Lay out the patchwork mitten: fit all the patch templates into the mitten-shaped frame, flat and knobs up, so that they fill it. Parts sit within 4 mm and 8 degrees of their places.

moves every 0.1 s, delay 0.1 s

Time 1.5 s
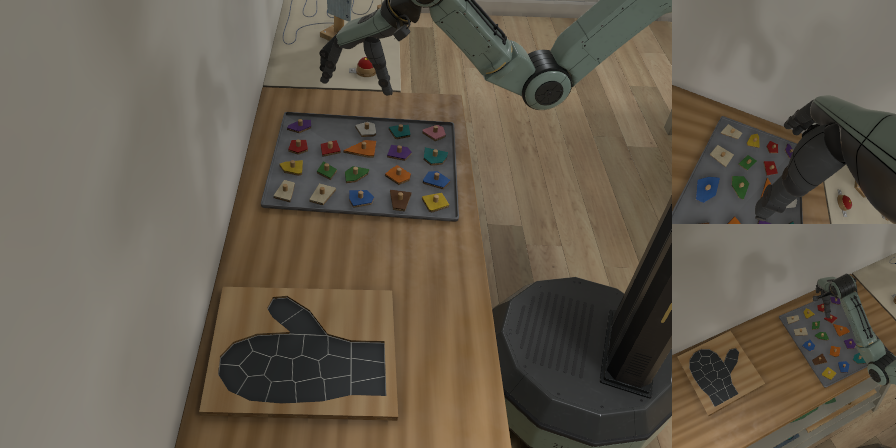C544 R509689558500600500407500537115t519487648i527625649m505626650r484626645e606685555

hold
R500500501
R500500502
B500500501
B500500502
B500500503
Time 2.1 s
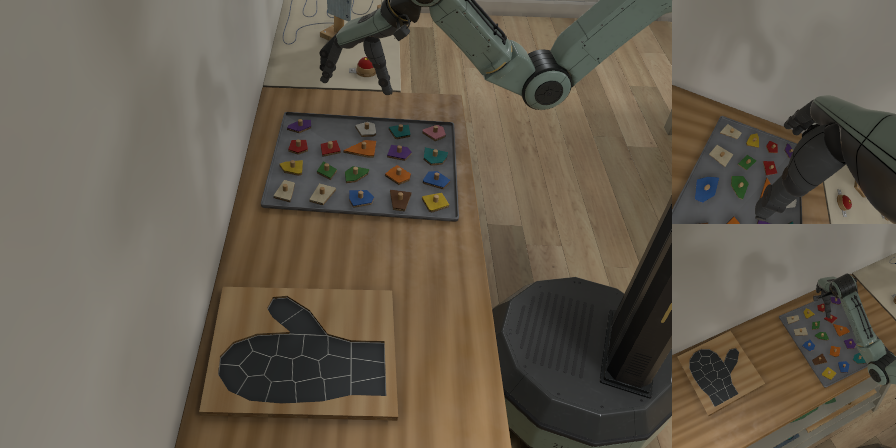C544 R509689558500600500407500537115t519487648i527625649m505626650r484626645e606685555

R500500502 B500500504
R500500503500501500500 B500500505
R500500504 B500500505
R500499505500501500500 B500500505
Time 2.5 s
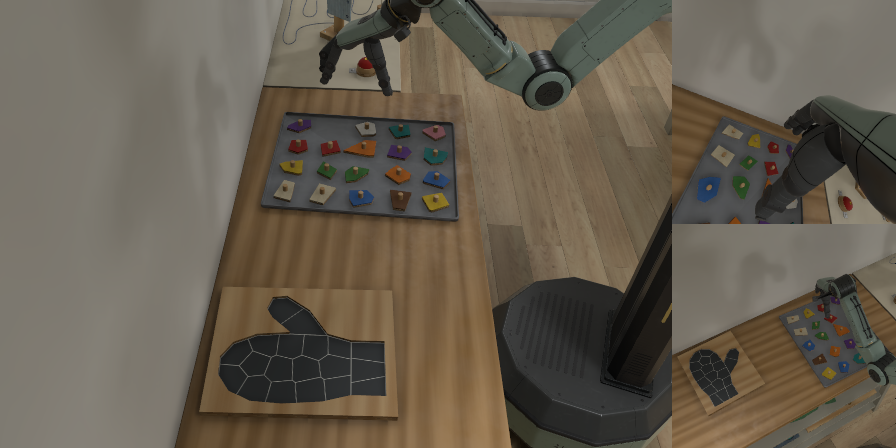C544 R509689557500600500407500537115t519487648i527625649m505626650r484626645e606685554

R500499507500501500500 B500500505
R500500507500501500500 B500500506
R501500507500501500500 B500500507
R501500507500501500500 B500500508
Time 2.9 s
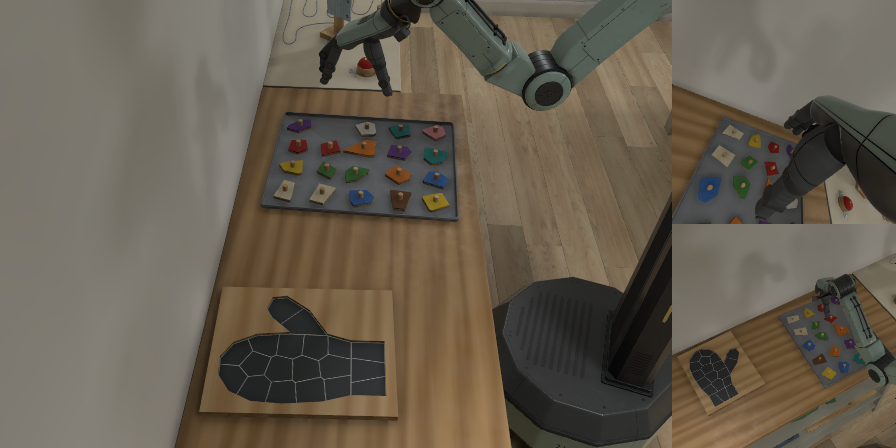C544 R509689557500600500407500537115t519487648i527625649m505626650r484626645e606685554

R500500508500502500500 B500500508
R500500509 B500500509
R500500510500501500500 B500500509
R500500511500502500500 B500500510
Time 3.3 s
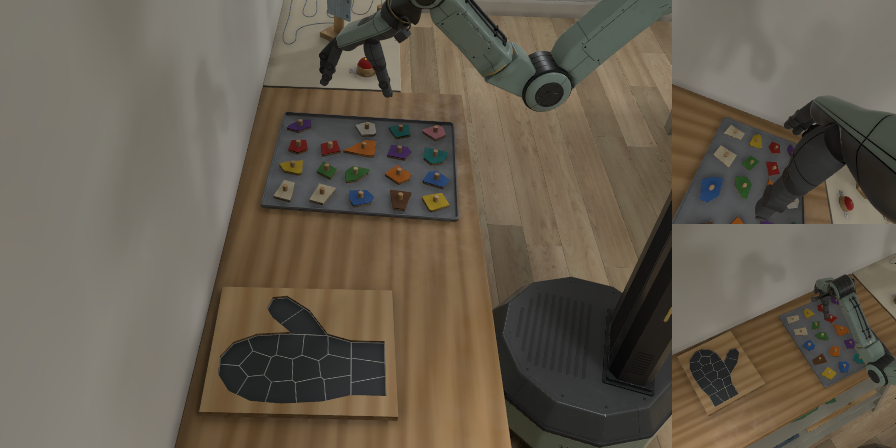C544 R509689556500600500407500536115t519487648i527625649m505626650r484626645e606685553

R500500512500502500500 B500500511
R500500512500502500500 B500500511
R501500513500502500500 B500500511
R501500514500502500500 B500500512
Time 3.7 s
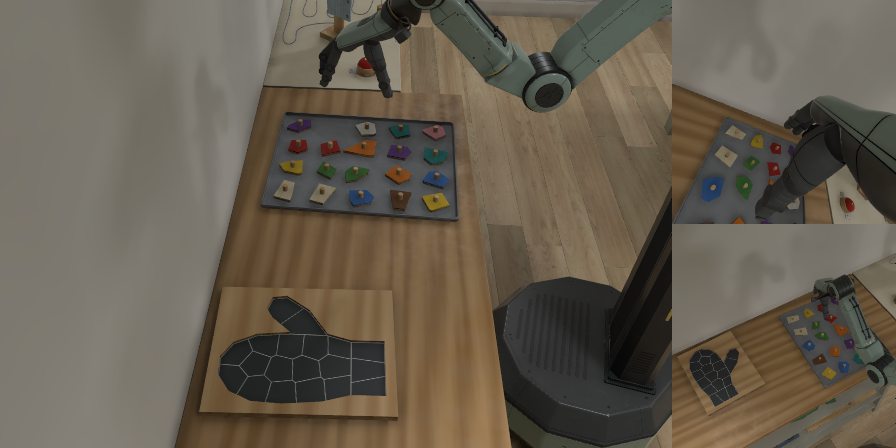C544 R509689555500600500407500536115t519487648i527625649m505626650r484626645e606685553

R500500515500502500500 B500500513
R500500515501503500500 B500500513
R500500515501503500500 B500500514
R500500516500503500500 B500500515
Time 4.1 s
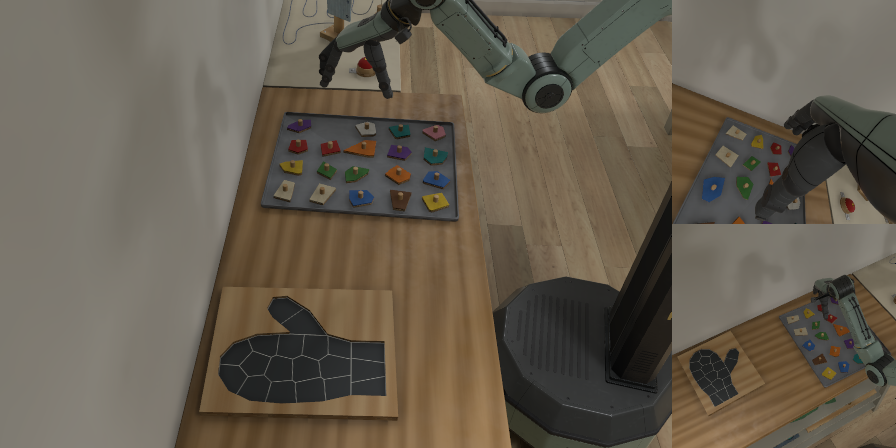C544 R509689555500600500407500536115t519487648i527625649m505626650r484626645e606686552

R500499517500503500500 B500500515
R501499519500503500500 B500500515
R501500519500503500500 B500500515
R500501519500503500500 B500500516
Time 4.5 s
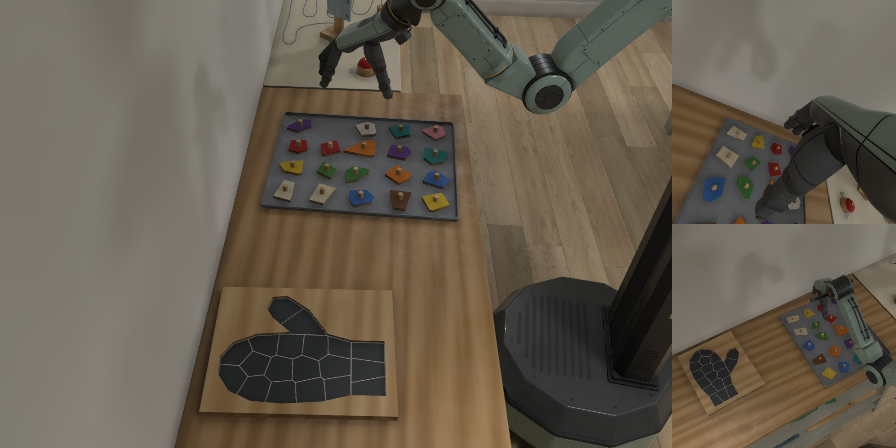C544 R509689554500600500407500536115t519487648i527625649m505626650r484626645e605686552

R500500519500503500500 B500500517
R500500519500503500500 B500500518
R500500521501503500500 B500500518
R501500522501503500500 B500500518
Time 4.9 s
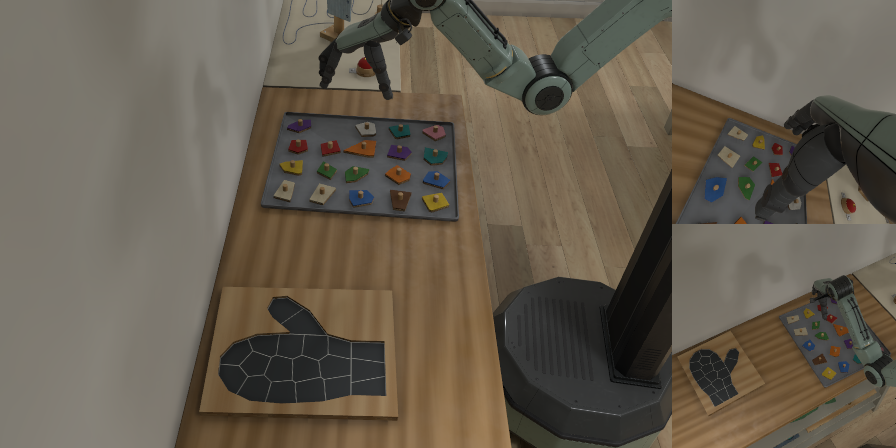C544 R509689553500600499406500535115t519487648i527625649m505626650r484626645e605686551

R501500523500504500500 B500500518
R500500523500504500500 B500500519
R500500523500504500500 B500500519
R500500522500504500500 B500500520
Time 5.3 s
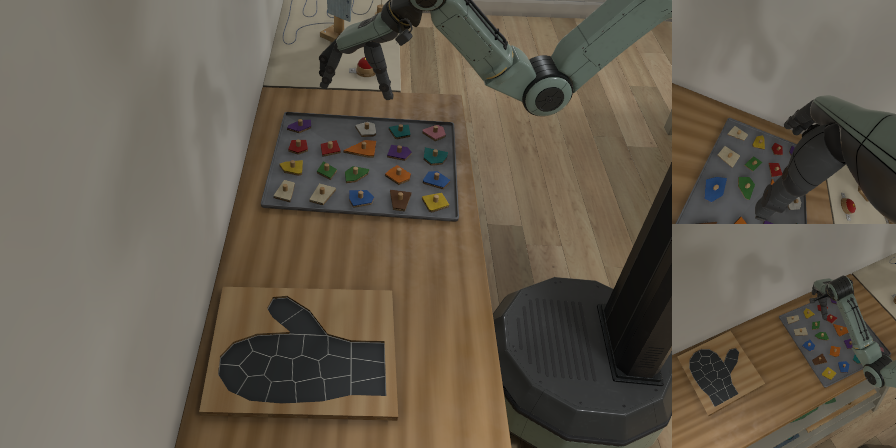C544 R509689553500600500406500535115t519487648i527625649m505626650r484626645e605686550

R500500524500504500500 B500500520
R500500525501504500500 B500500521
R501500526501504500500 B500500521
R501500525500504500500 B500500521
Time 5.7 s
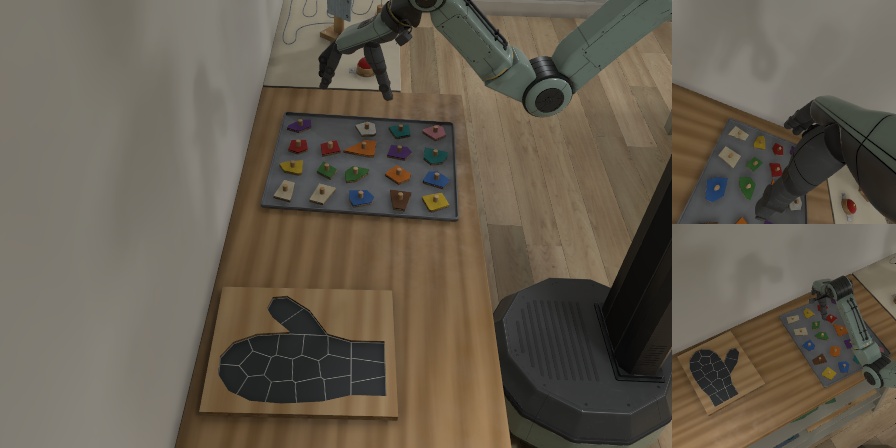C544 R509689553500600500406500535115t519487648i527625649m505626650r484626645e605686549

R500500526500504500500 B500500521
R500499527500504500500 B500500522
R500499527500504500500 B500500522
R500500527500505500500 B500500522
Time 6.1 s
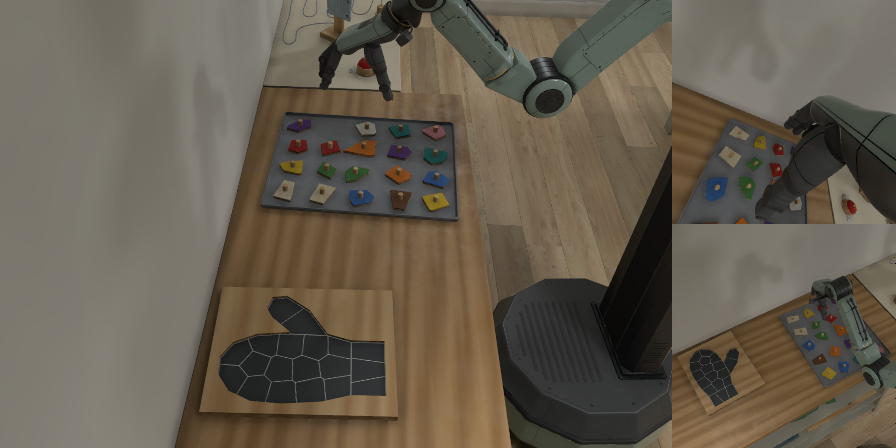C544 R509689552500600500406500534115t519487648i527625649m505626650r484626645e605686549

R500500527500505500500 B500500523
R500500527501504500500 B500500523
R500500528501504500500 B500500523
R501500528500505500500 B500500524
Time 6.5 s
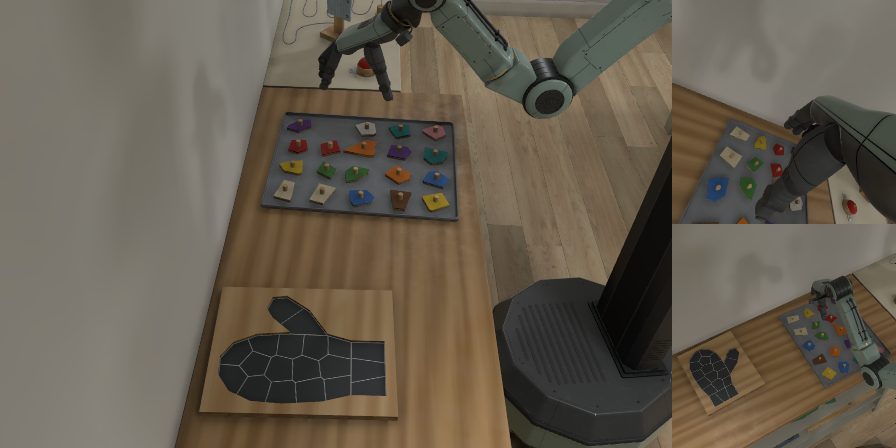C544 R509689552500600500406500534115t519487648i527625649m505626650r484626645e605686548

R501500529500505500500 B500500524
R500500529500505500500 B500500524
R500500530500505500500 B500500524
R500500530501505500500 B500500524
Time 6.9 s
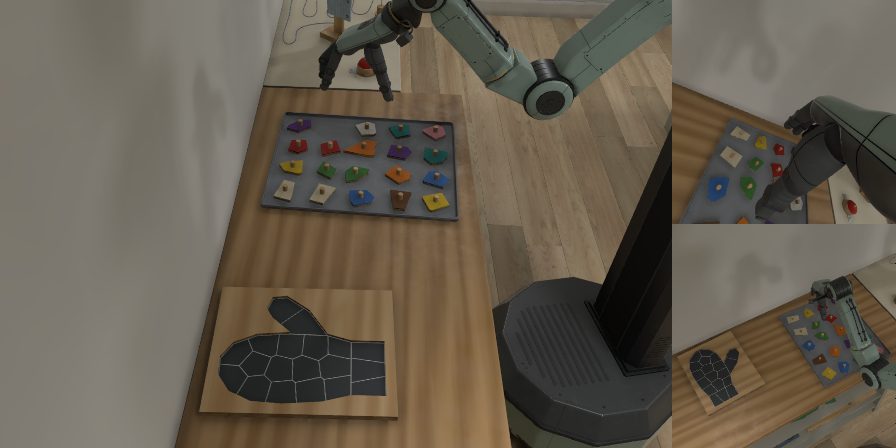C544 R509689552500600499406500534115t519487648i527625649m505626650r484626645e605686547

R500500530501505500500 B500500524
R500500530500504500500 B500500525
R501500530500504500500 B500500525
R501499531501505500500 B500500525
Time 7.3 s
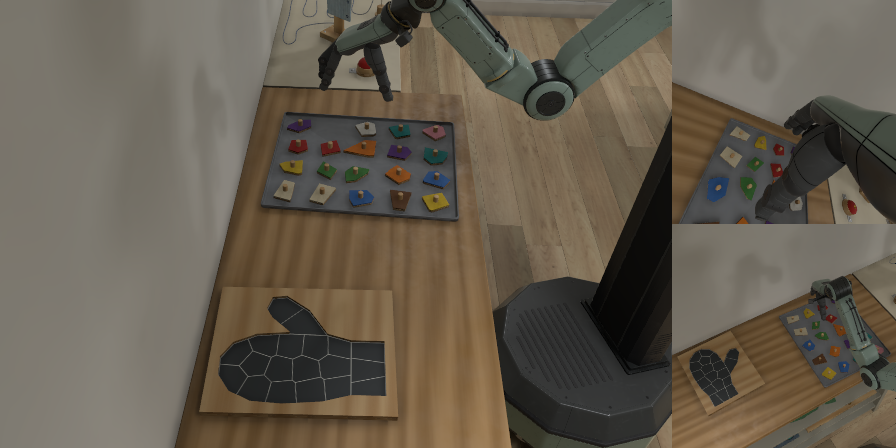C544 R509689552500600499406500534115t519487648i527625649m505626650r484626645e605686546

R500499531501506500500 B500500525
R500500531500505500500 B500500525
R500500531500505500500 B500500525
R500500532500505500500 B500500525
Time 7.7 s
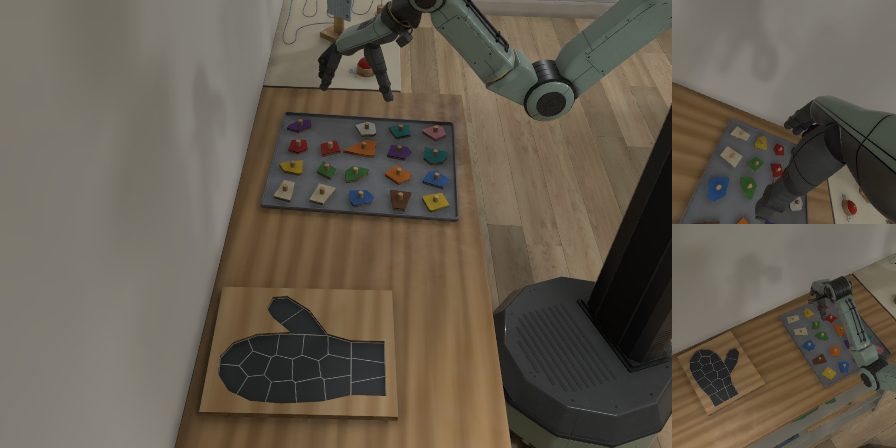C544 R509689551500600500406500534115t519487648i527625649m505626650r484626645e606685545

R500500531500505500500 B500500525
R501500531501505500500 B500500525
R501499531501505501500 B500500525
R500500531500505501500 B500500525
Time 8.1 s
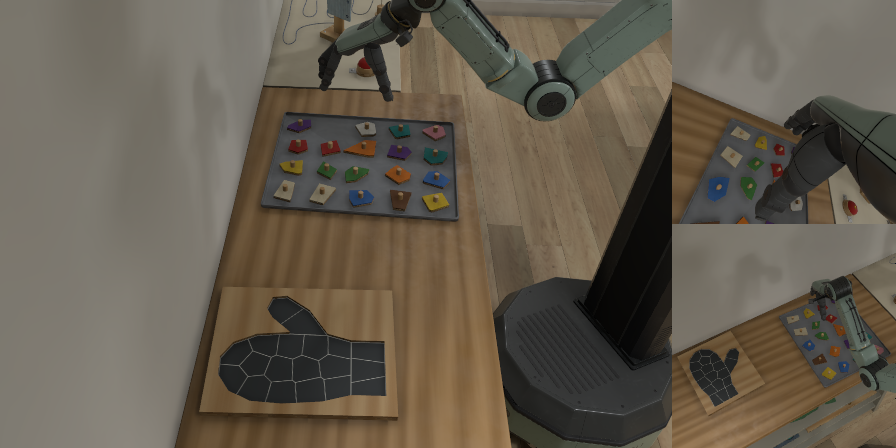C544 R509689552501600500406501534115t519487648i527625649m505626650r484626645e606685545

R500500531500505500500 B500500525
R500500531500505500500 B500500525
R500500531500505500500 B500500525
R500500531501505500500 B500500525
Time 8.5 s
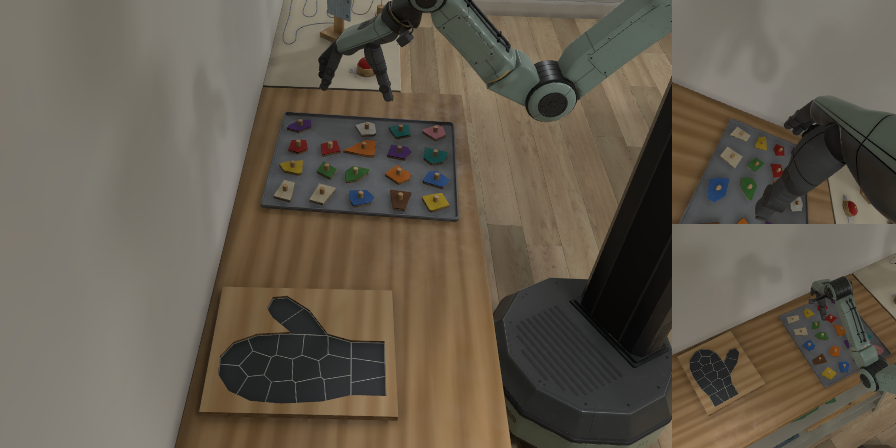C544 R509689552500600499406500534115t519487648i527625649m505626650r484626645e606685544

R500499531501505500500 B500500524
R501499531500506500500 B500500524
R501500531500505500500 B500500525
R500500530501505500500 B500500525
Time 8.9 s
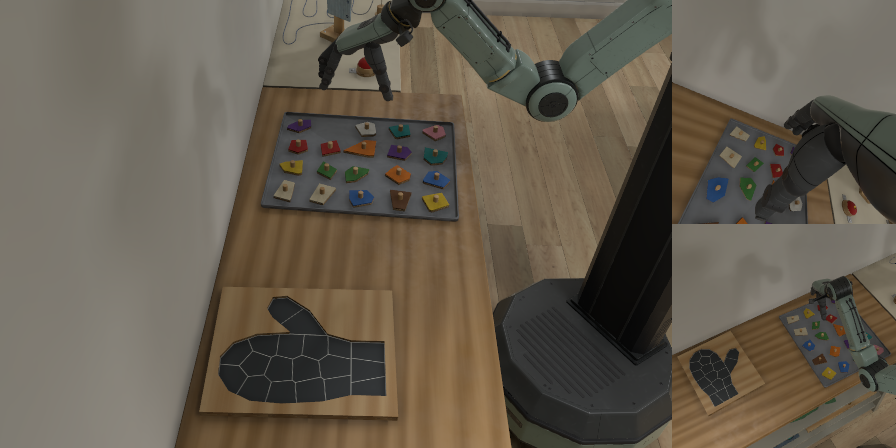C544 R509689552500600500406500534115t519487648i527625649m505626650r484626645e606684543

R500500530501505500500 B500500524
R500500530500505500500 B500500524
R501500531500505500500 B500500524
R501500531500505500500 B500500523
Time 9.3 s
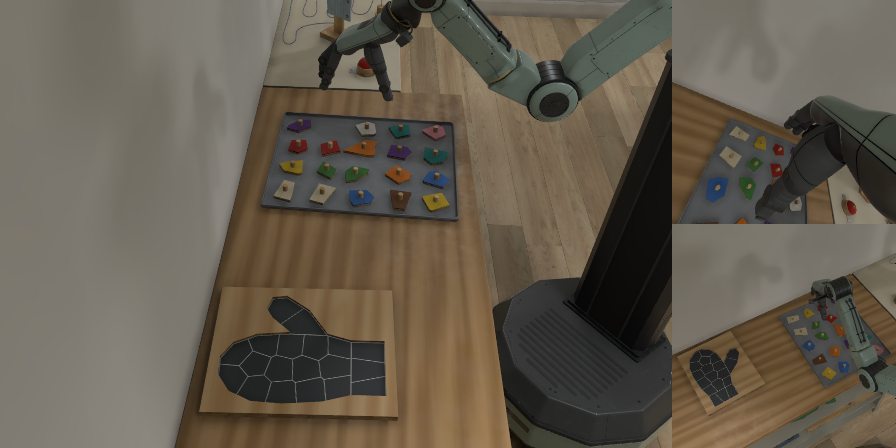C544 R509689552500600500406500534115t519487648i527625649m505626650r484626645e607684543

R501500530500505500500 B500500523
R500500529501505500500 B500500523
R500500528501505500500 B500500523
R500500528500505500500 B500500523
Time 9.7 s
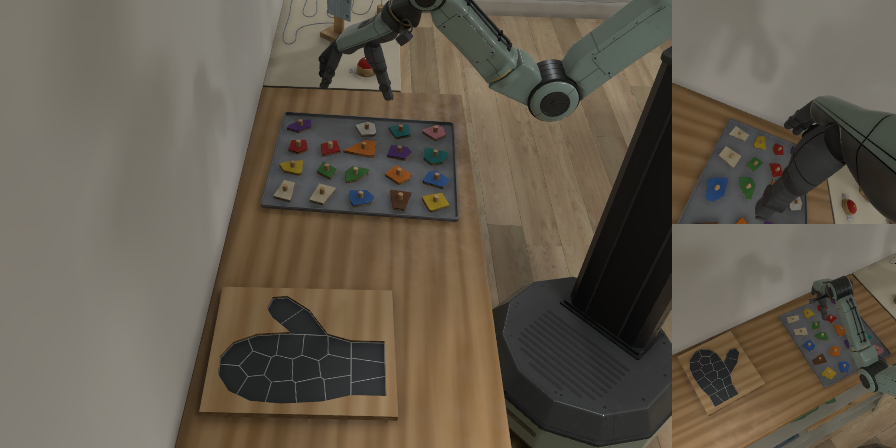C544 R509689553500600500406500535115t519487648i527625649m505626650r484626645e607684542

R501500529500504500500 B500500522
R501499529500504500500 B500500522
R500499528500505500500 B500500522
R500500527501505500500 B500500522
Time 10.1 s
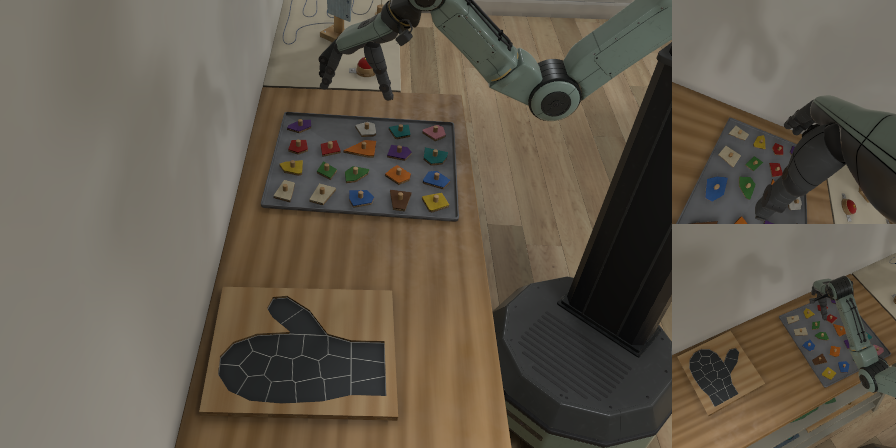C544 R509689553500600499406501534115t519487648i527625649m505626650r484626645e607683542

R500500526501504500500 B500500521
R500500527500504501500 B500500520
R501500527500504501500 B500500520
R501500526500504500500 B500500520
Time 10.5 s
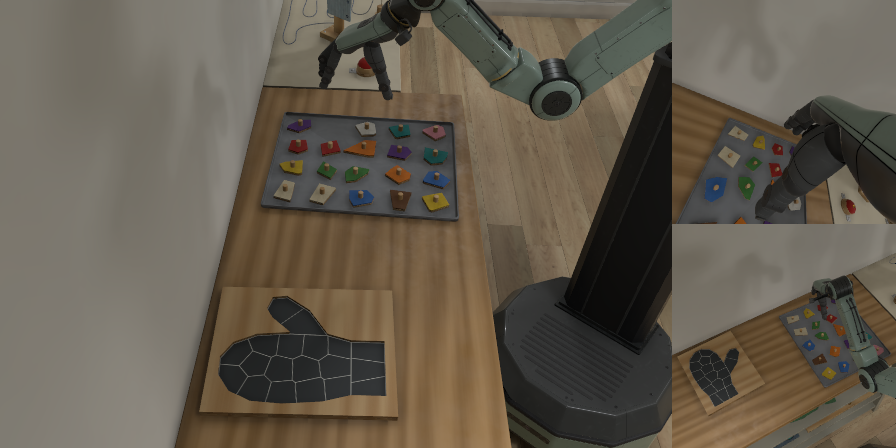C544 R509689553500600500406500535115t519487648i527625649m505626650r484626645e608682542

R501499525500504500500 B500500520
R500499524500504500500 B500500519
R500500524501504500500 B500500519
R501500524501504500500 B500500519
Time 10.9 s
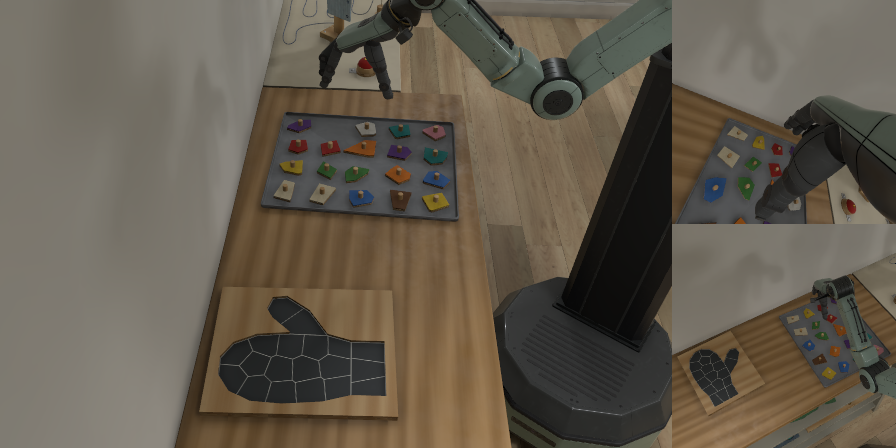C544 R509689554500600499406500535115t519487648i527625649m505626650r484626645e608682542

R501500523500504500500 B500500518
R501500523500504500500 B500500517
R501500523500504500500 B500500517
R500500522500504500500 B500500517
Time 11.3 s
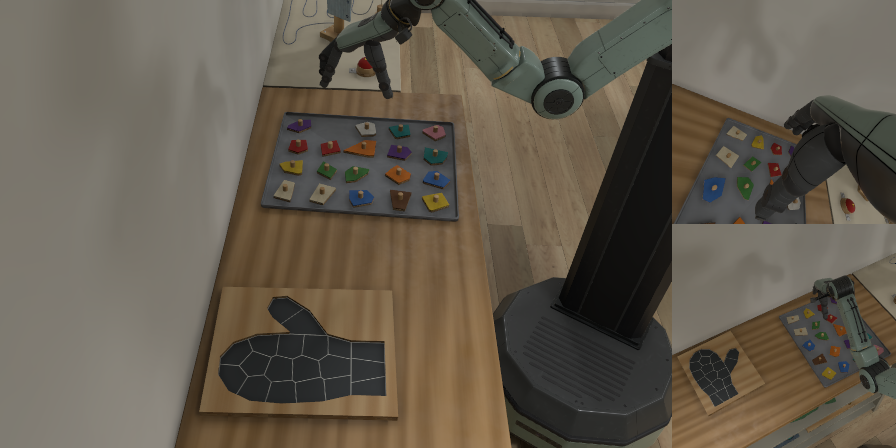C544 R509689554500600500406500535115t519487648i527625649m505626650r484626645e609681541

R500500521501503500500 B500500516
R500500521501503500500 B500500516
R500499520500503500500 B500500515
R501499519500503500500 B500500515
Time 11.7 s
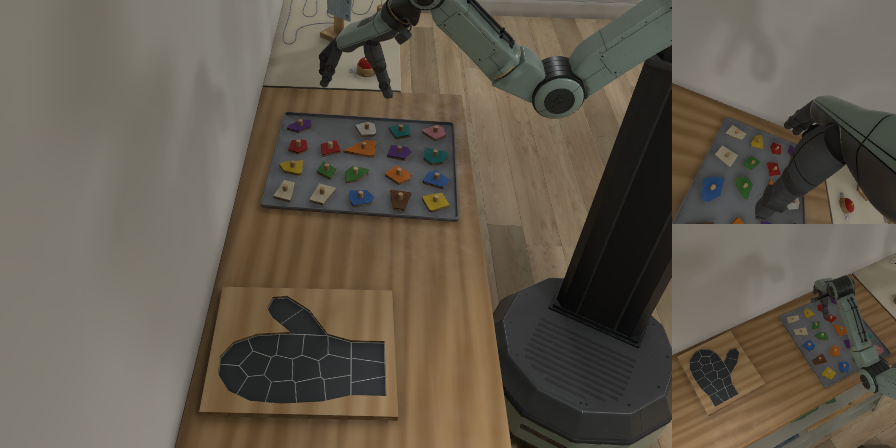C544 R509689555500600500407500536115t519487648i527625649m505626650r484626645e609681541

R501500519500503500500 B500500514
R500500518500503500500 B500500513
R500500518500503500500 B500500513
R501500517500503500500 B500500513
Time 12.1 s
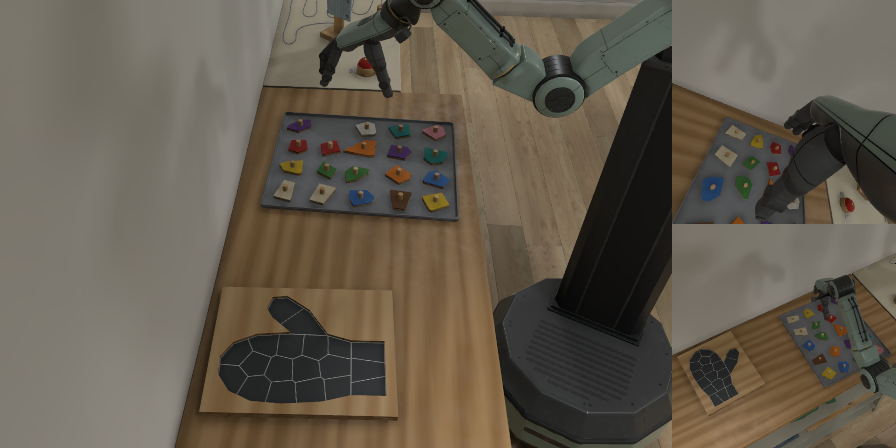C544 R509689556500600500407500536115t519487648i527625649m505626650r484626645e609680541

R501500516501503500500 B500500512
R501499516501503500500 B500500511
R500500515500503500500 B500500511
R500500514 B500500510
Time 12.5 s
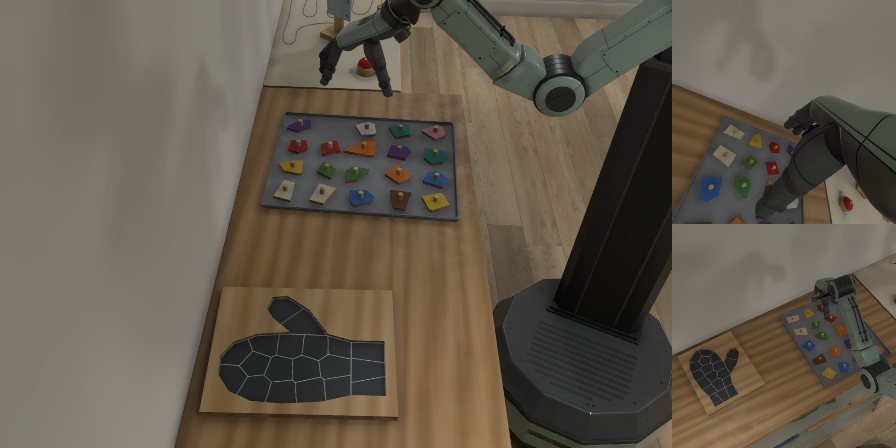C544 R509689556500600500407500536115t519487648i527625649m505626650r484626645e609680541

R501500513500502500500 B500500509
R501500513500502500500 B500500509
R501500512500502500500 B500500509
R500500511 B500500508
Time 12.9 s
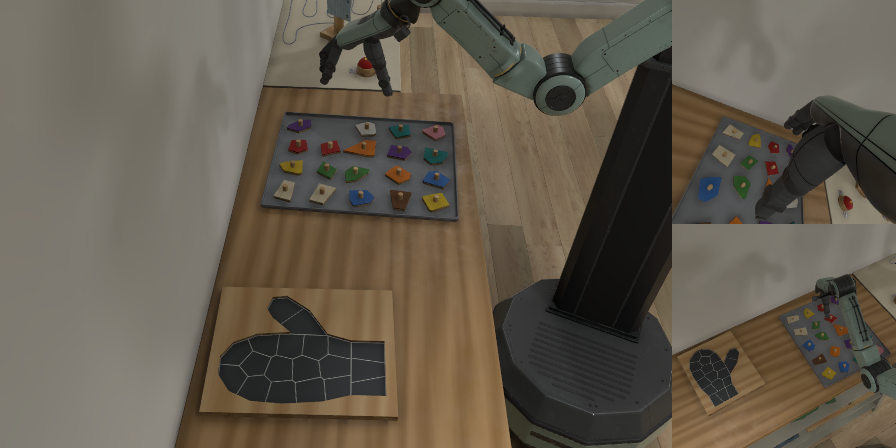C544 R509689557500600500407500537115t519487648i527625649m505626650r484626645e610679542

R500500510500502500500 B500500507
R500500510 B500500507
R501500510501502500500 B500500506
R501499508 B500500505
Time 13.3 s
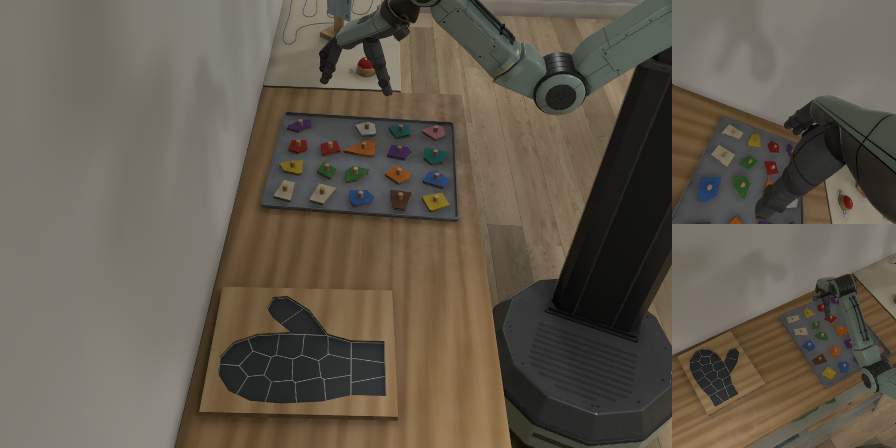C544 R509689557500600500407501537115t519487648i527625649m505626650r484626645e610679542

R500499507500501501500 B500500505
R500500507 B500500505
R501500506500501500500 B500500504
R500500505 B500500503
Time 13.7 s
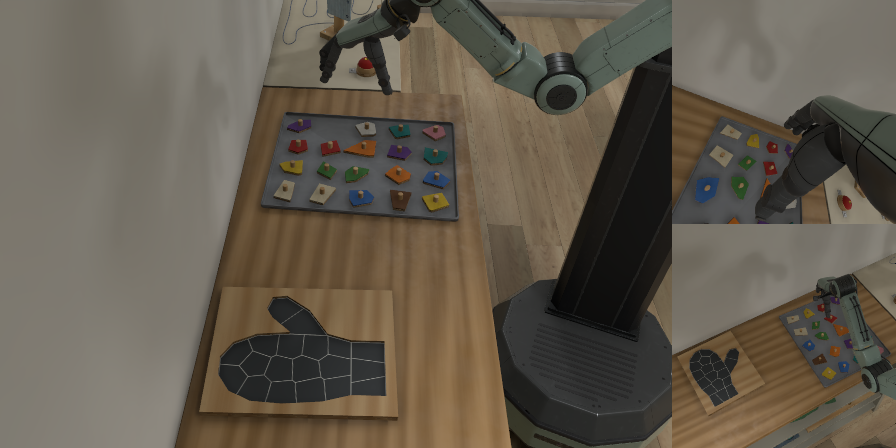C544 R509689558500600500407500537115t519487648i527625649m505626650r484626645e610679542

R500500505500501500500
R500500504 B500500501
R500499503500501500500
R501499501
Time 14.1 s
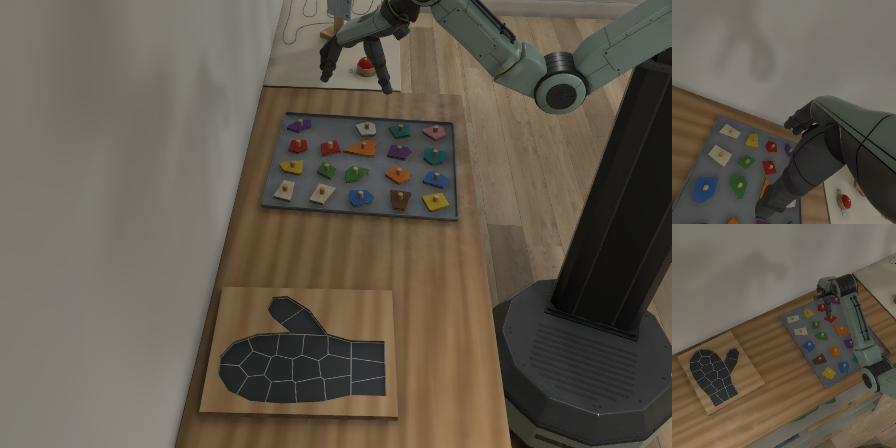C544 R509689559500600500407500538115t519487648i527625649m505626650r484626645e610679542

R501500496500499500500
B501500500
R501500500 B503500500
R501500503 B504500500
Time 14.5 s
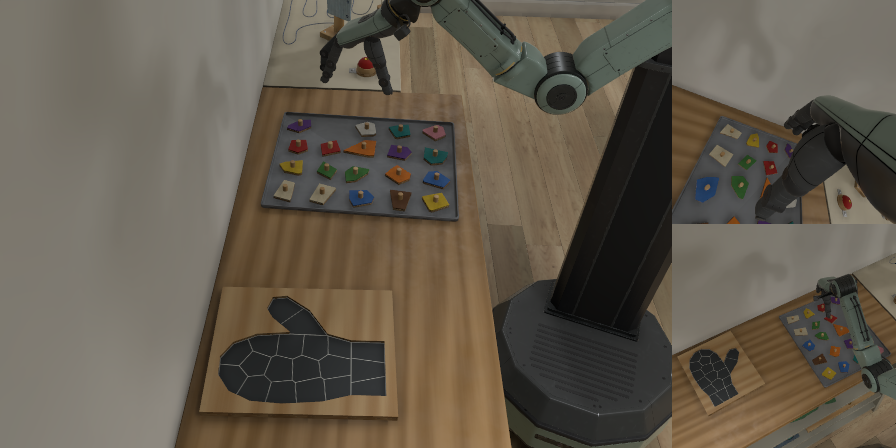C544 R509689558500600500407500537115t519487648i527625649m505626650r484626645e610679542

R502500504 B504500500
R502500505 B505500500
R503500506 B506500500
R503500506 B507500500
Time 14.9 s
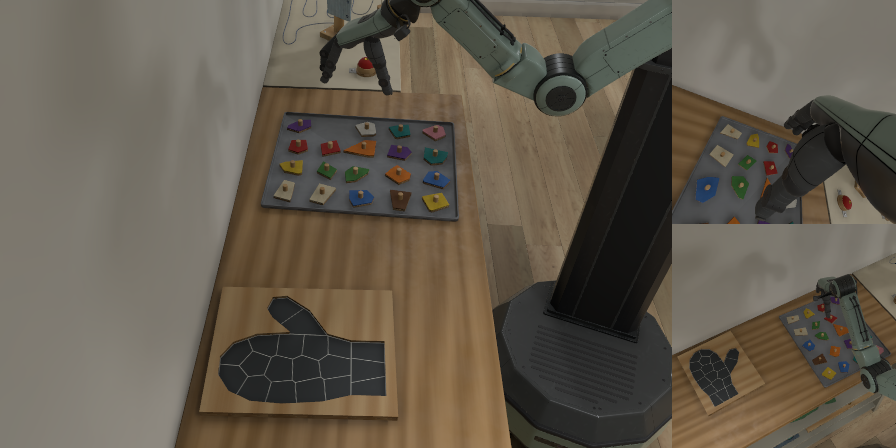C544 R509689558500600500407500537115t519487648i527625649m505626650r484626645e610679541

R503500507 B508500500
R503500508 B509500500
R504500509 B510500500
R505500510 B511500500
